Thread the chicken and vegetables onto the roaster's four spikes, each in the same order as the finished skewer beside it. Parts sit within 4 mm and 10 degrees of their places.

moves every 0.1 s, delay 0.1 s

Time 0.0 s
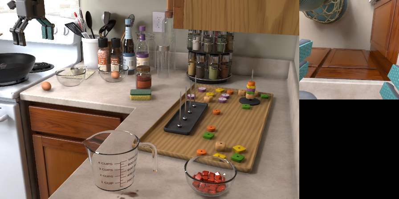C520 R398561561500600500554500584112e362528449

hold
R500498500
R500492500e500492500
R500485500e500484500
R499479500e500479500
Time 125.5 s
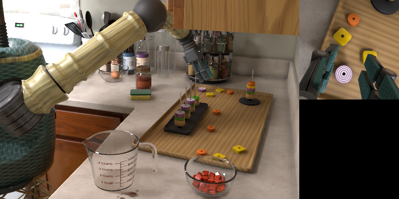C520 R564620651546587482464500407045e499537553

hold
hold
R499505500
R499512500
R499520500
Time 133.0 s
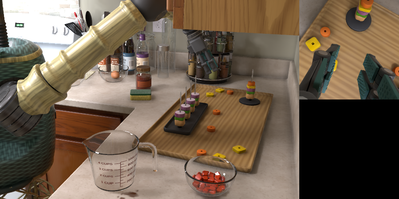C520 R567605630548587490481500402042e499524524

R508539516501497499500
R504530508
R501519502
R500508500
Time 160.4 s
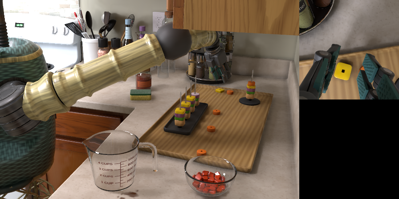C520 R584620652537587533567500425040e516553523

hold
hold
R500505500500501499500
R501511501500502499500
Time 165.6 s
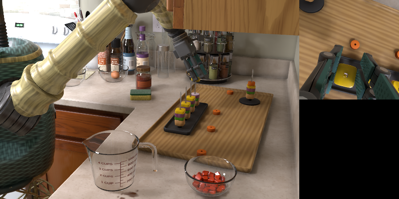C520 R548602596547586482464500407032e493514495

R500527500
R499517500
R499508500
R500502500500500500510
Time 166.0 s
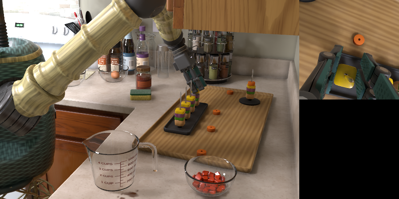C520 R548614596547586482464500407032e496518498

hold
hold
hold
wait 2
R499494501500500500495
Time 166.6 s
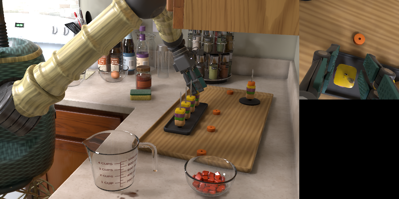C520 R549614595547586482464500407043e496518498

R499485500
R499471500
R500461500
R500456498e489490489
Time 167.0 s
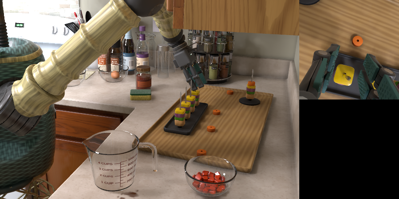C520 R548608595547586482464500407043e494516496

R499457494500499500500
R499469484500497500500
R499483474500495500500
R499501463500492500500
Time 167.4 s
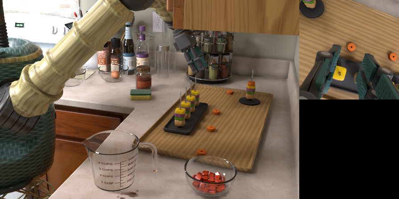C520 R548591592547587484466501406038e489512489

R498513456500490500500
R497517452500490500500
R497517451499490500500
R496518451499490500500
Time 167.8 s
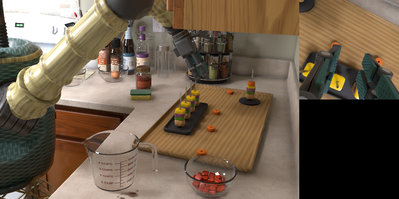C520 R547594574549586491479501402038e486516467

R497518451500490501500e492529440
R497518450500490501500e490534438
R497519450500490500500
R496518452500490500500
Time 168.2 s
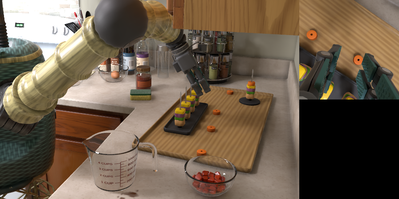C520 R546602552550586498495501400038e482528441

R496518452499490501500
R497517452499490500500
R497518452499490500500
R496517452500490500500
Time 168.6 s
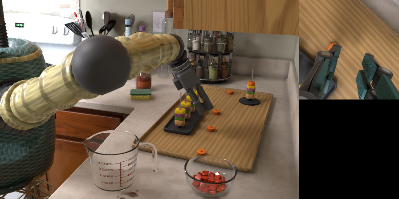C520 R544610531550586506511501401038e474546416

R497517454500490500500
R497516456499491500500
R497515460499492501500
R498511471499494501500e483558478
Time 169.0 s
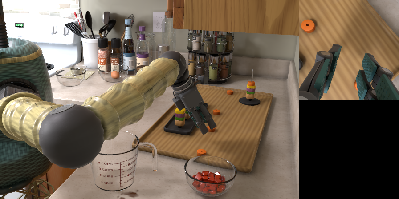C520 R543617510549586514526501403038e461574395

R499507482499496500500
R500503492
hold
R499499501
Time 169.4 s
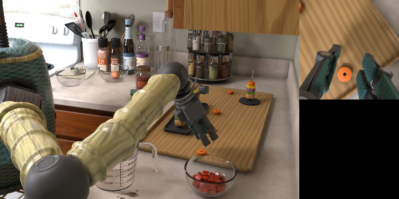C520 R542621501548586517532500405038e456592389

R499499501500500500500
R500500500
hold
R500504501
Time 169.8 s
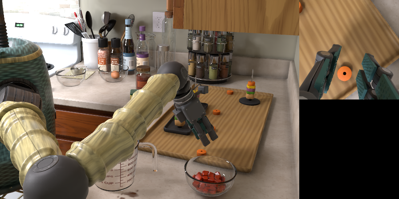C520 R542621501548586517532500405038e456592389

R500509500
R501517499
R501522499
R500519500
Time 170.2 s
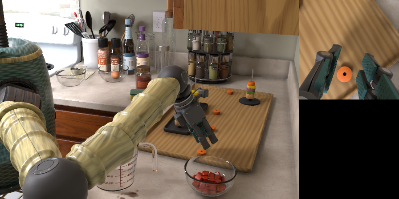C520 R542625501548586517532500405038e455594388

R499512501
R499507501
hold
hold
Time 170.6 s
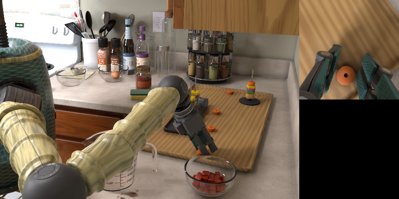C520 R542631501548586516532500405038e455596388

R500499500500500500488
hold
hold
hold
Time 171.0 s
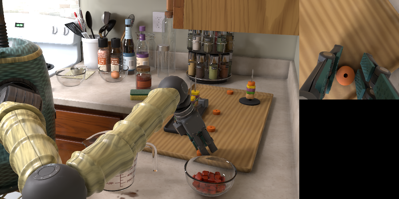C520 R542632500548586517532500405029e455597388

hold
R499495501500500500495
R499488501
R499477502500501500500
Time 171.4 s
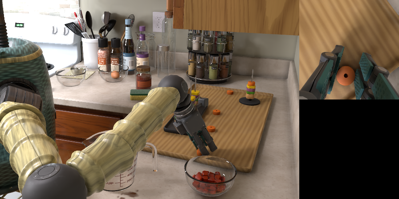C520 R542630500548586517532500405029e455596388

R500469505500502500500e507484505
R500467516500507500500e516465513
R499471528499512500500e525447522
R499471538499516500500
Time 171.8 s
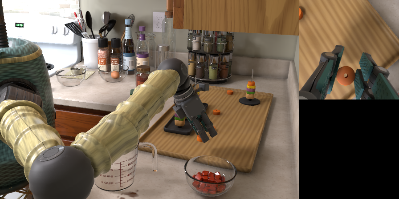C520 R542618505549586513525501403029e458588391

R499472541500517500500
R499471542500518500500
R498472541500518500500
R499473541500518500500
